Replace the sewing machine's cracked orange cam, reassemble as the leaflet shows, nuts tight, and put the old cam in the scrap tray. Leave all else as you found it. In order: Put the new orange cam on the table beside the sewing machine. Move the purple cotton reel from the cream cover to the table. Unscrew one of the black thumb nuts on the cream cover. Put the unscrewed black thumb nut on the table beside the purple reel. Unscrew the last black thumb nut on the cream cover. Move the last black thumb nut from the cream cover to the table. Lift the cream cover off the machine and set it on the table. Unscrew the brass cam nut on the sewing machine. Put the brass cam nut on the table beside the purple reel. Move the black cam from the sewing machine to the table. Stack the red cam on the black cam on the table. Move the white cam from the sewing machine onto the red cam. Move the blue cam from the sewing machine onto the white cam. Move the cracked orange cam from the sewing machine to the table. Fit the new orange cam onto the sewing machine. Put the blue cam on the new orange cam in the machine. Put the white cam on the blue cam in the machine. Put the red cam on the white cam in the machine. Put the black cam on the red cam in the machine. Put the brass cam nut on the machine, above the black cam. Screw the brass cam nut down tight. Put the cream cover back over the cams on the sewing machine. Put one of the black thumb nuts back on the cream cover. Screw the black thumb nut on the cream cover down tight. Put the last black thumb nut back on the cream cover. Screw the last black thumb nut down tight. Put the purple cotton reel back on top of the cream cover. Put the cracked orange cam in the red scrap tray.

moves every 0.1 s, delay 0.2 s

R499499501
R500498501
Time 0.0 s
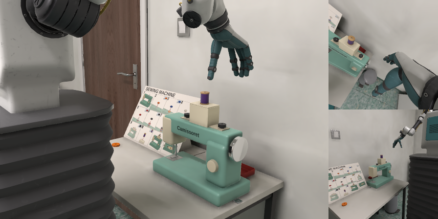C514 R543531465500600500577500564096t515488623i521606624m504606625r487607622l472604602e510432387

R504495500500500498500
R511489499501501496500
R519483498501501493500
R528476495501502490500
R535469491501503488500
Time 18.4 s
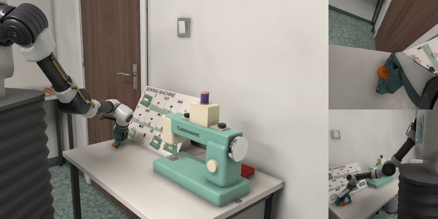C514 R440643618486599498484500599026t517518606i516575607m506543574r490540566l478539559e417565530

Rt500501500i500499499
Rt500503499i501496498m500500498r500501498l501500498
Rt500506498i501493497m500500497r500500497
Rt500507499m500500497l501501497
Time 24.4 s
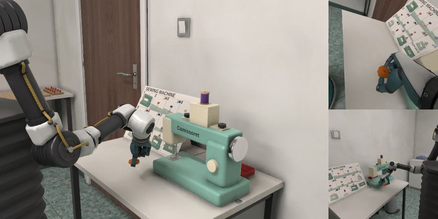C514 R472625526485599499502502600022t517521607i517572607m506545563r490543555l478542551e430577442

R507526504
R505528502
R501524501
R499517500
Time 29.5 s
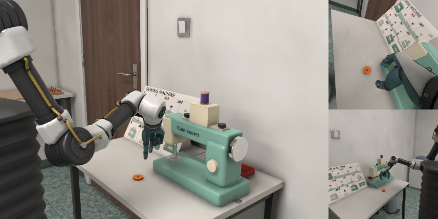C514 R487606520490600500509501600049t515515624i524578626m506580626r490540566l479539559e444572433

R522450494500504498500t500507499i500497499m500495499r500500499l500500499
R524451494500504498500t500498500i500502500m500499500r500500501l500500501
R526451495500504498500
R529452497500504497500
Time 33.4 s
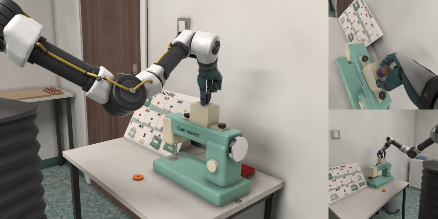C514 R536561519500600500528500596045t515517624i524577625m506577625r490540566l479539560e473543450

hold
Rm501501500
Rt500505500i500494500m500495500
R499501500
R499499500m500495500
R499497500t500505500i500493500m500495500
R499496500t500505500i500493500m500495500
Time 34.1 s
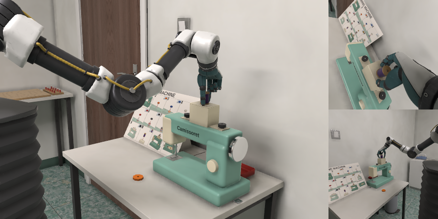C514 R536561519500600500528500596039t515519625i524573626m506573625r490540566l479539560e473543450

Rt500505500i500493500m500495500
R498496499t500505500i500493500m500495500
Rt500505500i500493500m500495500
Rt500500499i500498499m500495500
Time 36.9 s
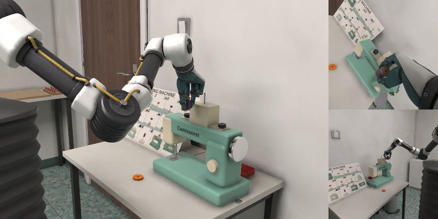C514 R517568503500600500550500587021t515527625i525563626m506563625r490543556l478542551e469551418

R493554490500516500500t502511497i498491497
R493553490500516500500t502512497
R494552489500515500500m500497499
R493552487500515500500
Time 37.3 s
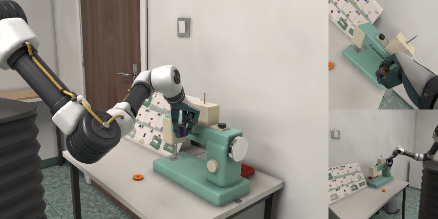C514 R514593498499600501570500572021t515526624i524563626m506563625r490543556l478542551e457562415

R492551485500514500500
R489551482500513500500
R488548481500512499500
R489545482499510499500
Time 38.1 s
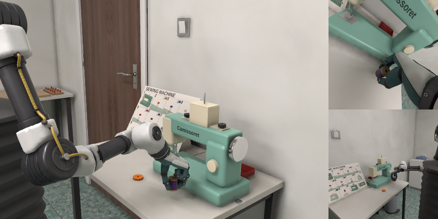C514 R508631486499600501587500549021t515526624i524563626m506563625r490543556l478542551e435574413

R499511501
R500504500
hold
hold
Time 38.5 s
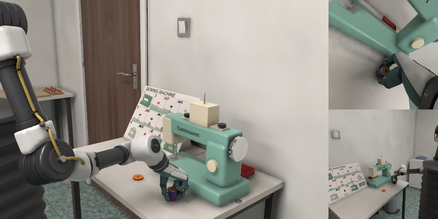C514 R508637486499600500587500549021t515526624i524563626m506563625r490543556l478542551e433576416

R499498501
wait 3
R500499501
R501499502
hold
hold
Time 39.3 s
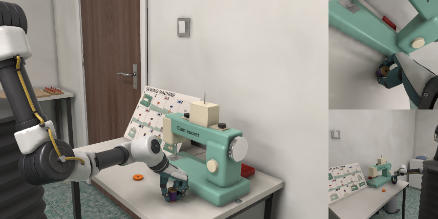C514 R508637487500600500587500549021t515526624i524563626m506563625r490543556l478542551e433576416

hold
Rt501509498i499493498m500498499
Rt500503500i500498500m500499500
Rt500499500i500501500m500501500
R499498500t500497500i500503500m500503500
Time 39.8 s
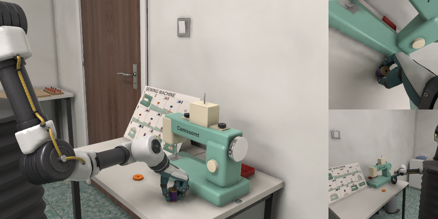C514 R509637487500600500587500549022t514526624i525563626m506563625r490543556l478542551e433576416

Rt500495500i499505500m500505500
Rt501491500i499512499m500511500r500498503l501498502
Rt501495500i499509499m500509500r500499503l501498503
Rt501498500r500498506l501498506
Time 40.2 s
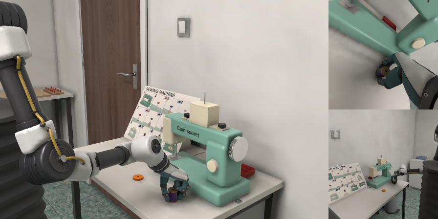C514 R508637487500600500587500549030t514522625i524568626m506567625r490543556l478542551e433576416

Rt500501500i500501500l500499505
Ri500499500
Ri500499500r500500502l500500502
Rr500500502l500500502
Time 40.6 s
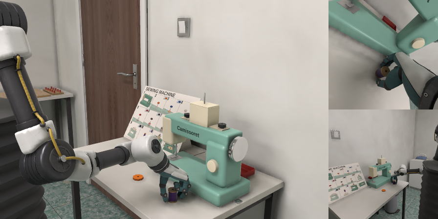C514 R508637487500600500587500549041t515519625i524574625m506575625r490541563l479539558e433576416

Rr500500502
Rr500500502
R499498500
R499493500r500499501
R499486500
R499476501
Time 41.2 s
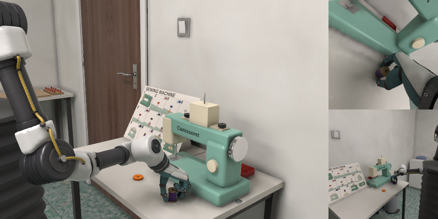C514 R508636487500600500587500549041t515519625i524574625m506575625r490541565l478539559e433575416

R500470501
R502464500500501500500
R505462500
R510455501500502500500
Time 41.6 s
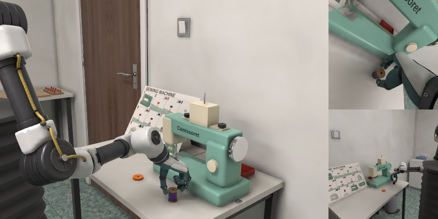C514 R509625487500600501588500548041t515519625i524574625m506575625r490540566l478539559e437573412

R515450501500503500500
R518448501500504500500
R519447502499504500500
R520446504499505500500
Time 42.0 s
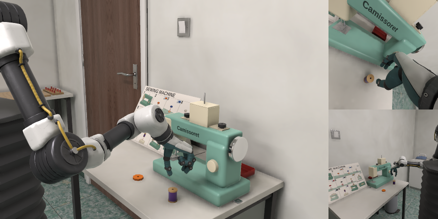C514 R514608487500600501589500545041t515519625i524574625m506575625r490540566l478539559e447567409

R520449506499505500500
R523451508500505500500
R527453511500505500500
R532458515500505500500
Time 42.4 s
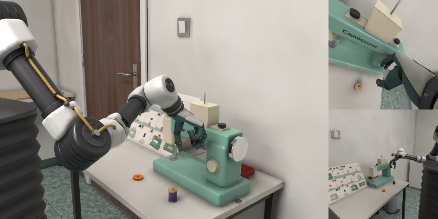C514 R524585489500600500593500538041t515519625i524574625m506575625r490540566l478539559e460560414

R536465520499505500500
R540475523499504500500
R540485524500503499500
R531496520500502499500
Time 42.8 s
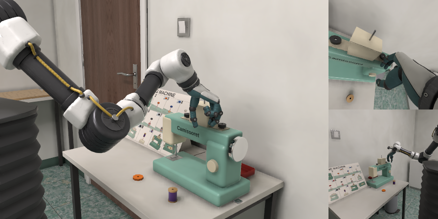C514 R537572495499600500595501532041t515519625i524574625m506575625r490540566l478539559e467555434

R521505513500502499500
R510513506
R503518501
R499517499
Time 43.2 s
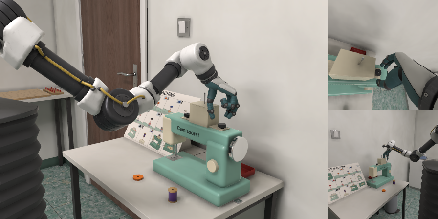C514 R549571503499600500596501529041t515519625i524574625m506575625r490540566l478539559e468552447

R498511499
R498504500
hold
hold
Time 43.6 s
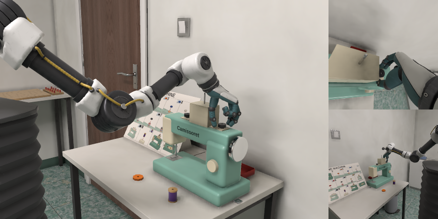C514 R549578502500600500596500529041t515519625i524574625m506575625r490540566l478539559e466553447

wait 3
R498498499
hold
R498498499
hold
hold
Rt500506500i500495500m500496500
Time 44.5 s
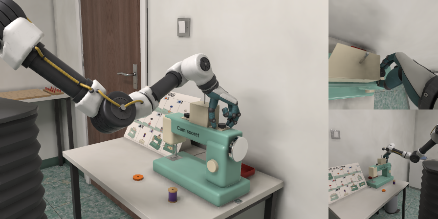C514 R549578502500600500596500529041t515519625i524574625m506575625r490540566l478539559e466554446

hold
Ri500495500m500496500
Rt500505500i500495500m501496500
Rt500505500i500495500m501496500
Rt500505500i500495500m500496500
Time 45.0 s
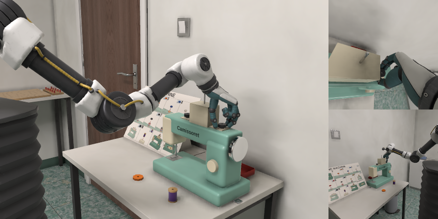C514 R549578502500600500596500529029t515525625i524568625m506570625r490540566l478539559e466554446

Rt500501500i500495500m500496500
Ri500499500m500496501
Rt500500499m500495500
Rt500508498i499495499m500498499
R498498499t502520494i498490497m499494496r500501498l501500498
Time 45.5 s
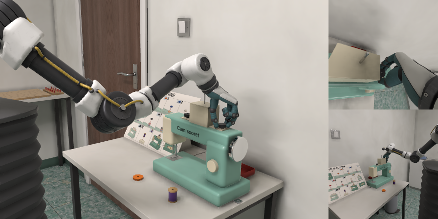C514 R549578502500600500596500529023t515527625i524565626m507565626r490540566l478539559e466554446

Rt502525492i498487496m499491495r500500497
Rl501501497
Rt503522493r500500497
Rr500500497l501500498
Rr500500497l500500498
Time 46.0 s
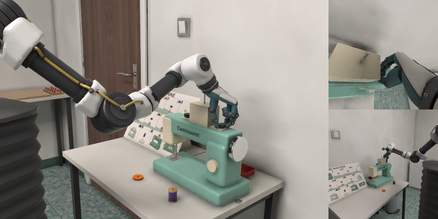C514 R549578502500600500596500529019t515530624i524564626m506564625r490540562l479540556e466554446

hold
Rr500500497l500500498
R499497499500497500500
R499497499500493500500r500501497l500501498
R499497499500488499500t503523492i498487495l500501498
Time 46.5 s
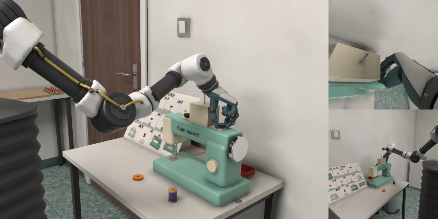C514 R549578502500600500595500530019t515529624i524564626m506564624r490540559l479540554e466554446

R498497499500482499500t502526491i498485495m500490496
R498497500500477500500t502529488i497484494m500488495r499501499l500501499
R498497500500474500500t501530488i497483494l500501499
R498497500500474500500r499502499
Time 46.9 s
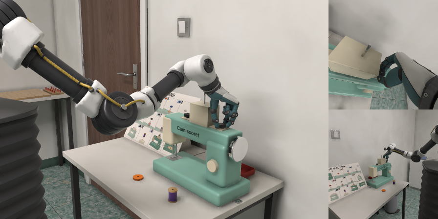C514 R549578502500600500583500556019t516530624i524564625m506564624r490541557l478541551e469552440

R498497499500474500500t501526490i498484495m500489496
R498497499501476500500t502528489i497484494m500488495
R498497500501479500500t502529488i497483494m500487494
R498497500500485500500t501526490i497484495m500488495
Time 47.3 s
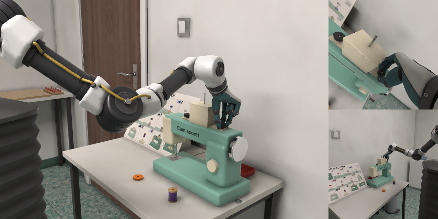C514 R549578502500600500558500582019t516530624i524564626m506564625r490543556l478542551e473548436

R498497500500490500500t501523492i498486496m500490496
Rt501520493i498487496m499491497
hold
Rt501521493
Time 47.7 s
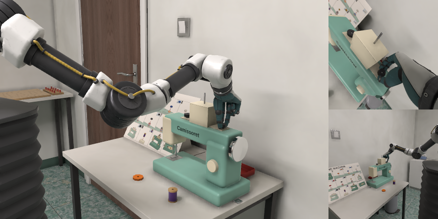C514 R549578502500600500547500588019t515530624i524564626m506564625r490543556l478542551e474546436

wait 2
Rt501511497i499494498m500495498
Rt500501500i500501500m500500501
Rt500498500i500502500m500502500
R498498499500499500500t500496500i500504500m500504500
Rt500490499i500511499m500511499r500499502l500499501
Rt500485499i500515499m501517499r501497503l501497503
Rt500489500i500511500m501511500r500498506l500499504
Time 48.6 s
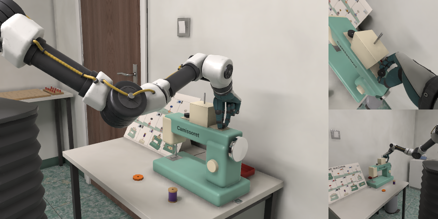C514 R549578502500600500547500588026t515526624i524567626m505568625r490543556l478542551e474546436

Rm501504500r500499504l500499503
Rr500500503l500501504
Ri500499500r500500502l501499504
Rt500501500r500500502l501499504
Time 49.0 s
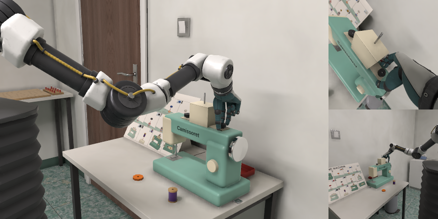C514 R549578502500600500547500588051t515514624i524580626m506580625r490540561l478540555e474546436

Rr500500502
Rr500500502
Rr500500502
R498497504r500500502
R497497512
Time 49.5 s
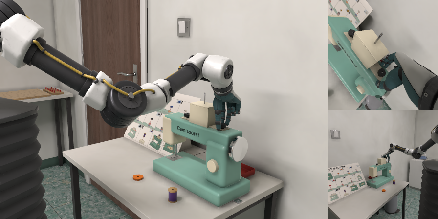C514 R549578502500600500547500588050t515514624i524579625m506580625r490540565l479539559e474546436

R499497515
R503498510
R507498503
R508498499
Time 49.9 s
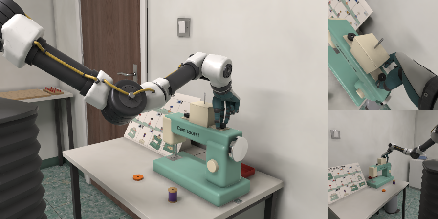C514 R550578507500600500547500588052t516512624i524579625m506580625r490540566l479539559e474545442

R510498499
R512498501t497505500
R511498504t496508500
R508498509t496511500
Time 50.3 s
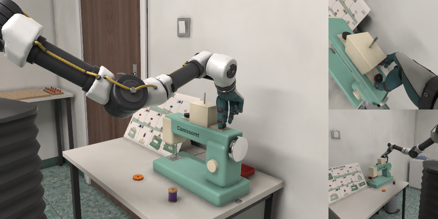C514 R554578506500600500547500588058t517507624i524579625m506580625r490540566l479539559e475542446

R503498512t498512500
R498497514t502512499
R493497513t505511499
R488497510t508508500
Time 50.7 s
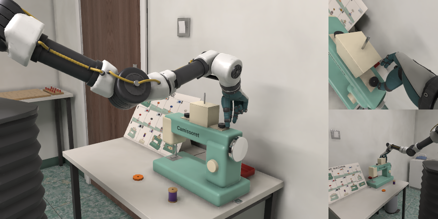C514 R557578510500600500547500589050t508514624i524579625m506580625r490540566l479539559e476538452

R486499505t508502500
R486499499t507497501
R488499495t504494501
R491499491t502492501
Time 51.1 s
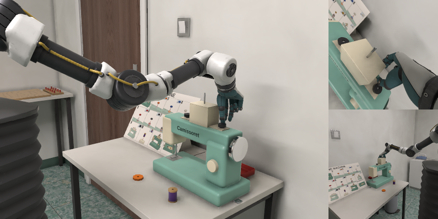C514 R551577513500600500547500589041t517524623i524579625m506580625r490540566l479539559e474542452

R494499488t500491501
R498499486t498489501
R503499487t495488501
R507498489t492489501
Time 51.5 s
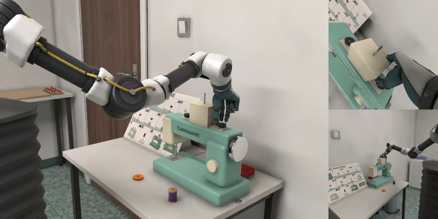C514 R550577510500600500547500588045t522520624i524579625m506580625r490540566l479539559e474544446

R510498493t490494500
R512498498t490499500
R511497504t492503499
R507497508t496505499
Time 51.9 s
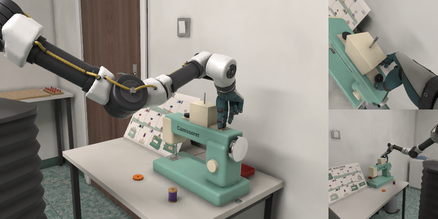C514 R554578506500600500547500588058t514507625i524579625m506580625r490540566l479539559e475542446

R502497511t499506499
R498497512t502506500
R494497512t505508500
R489498510t508507501
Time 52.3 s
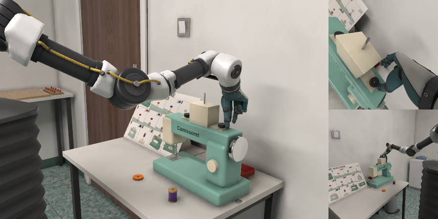C514 R556578510500600500547500588055t507509623i524579625m506580625r490540566l479539559e476538452

R486498507t511507501
R483499502t514503502
R483499497t517498502
R486500491t515492502
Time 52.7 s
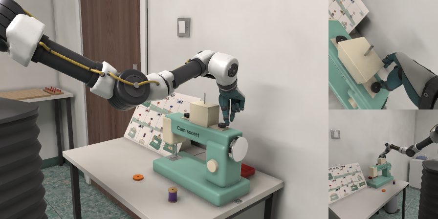C514 R553577513501600500546500589040t508524623i524579625m506580625r490540566l479539559e474541452

R492500487t508490501
R499499486t502492500
R504499488t495496500
R506499491t492497500
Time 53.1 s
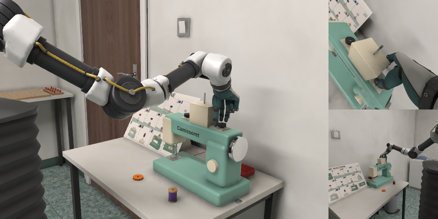C514 R550577508500600500547500588050t524515624i524579625m506580625r490540566l479539559e474544445

R509498495t490499500
R512498498t488501500
R511498503t488506499
R508498508t491510499
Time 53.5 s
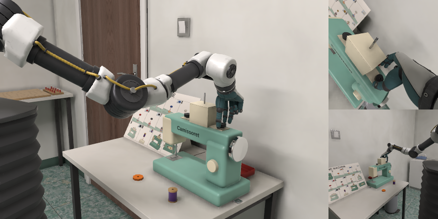C514 R553578506500600500547500588059t519506625i524579625m506580625r490540566l479539559e475542446

R503498512t496511499
R498497514t500509500
R493496512t503506500
R489497509t506504501
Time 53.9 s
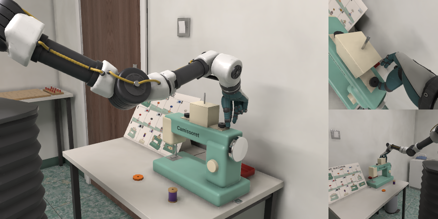C514 R556578511500600500547500588048t508517623i524579625m506580625r490540566l479539559e476538452

R487498504t507500501
R485498501t510498501
R485499496t511493502
R487499491t510489502
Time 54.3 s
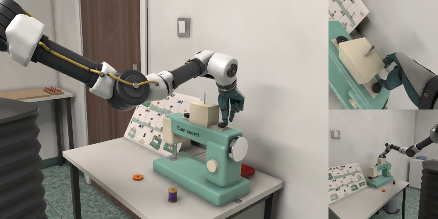C514 R553577513501600500546500589040t510524623i524579625m506580625r490540566l479539559e474541452

R492500487t507487501
R498500485t502486501
R503499487t498489500
R507499490t495492500
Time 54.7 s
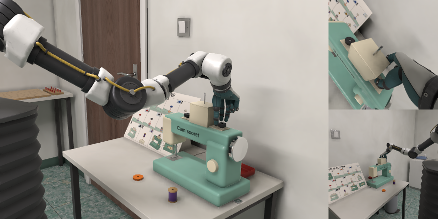C514 R550577509500600500547500588049t523515624i524579625m506580625r490540566l479539559e474544445

R506498494t493497500
R503498498t494501500
Rt495504500
Rt496505500
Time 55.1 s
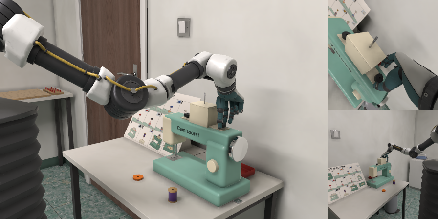C514 R553578506500600500547500588058t517507625i524579625m506580625r490540566l479539559e475543445

Rt497507500
Rt498508499
Rt498509499
Rt499510499
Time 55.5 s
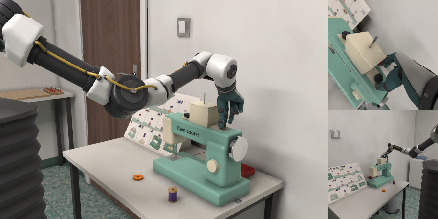C514 R552578506500600500547500588056t514508625i524579625m506580625r490540566l479539559e475543445

Rt499510500
Rt500511500
hold
Rt500512499
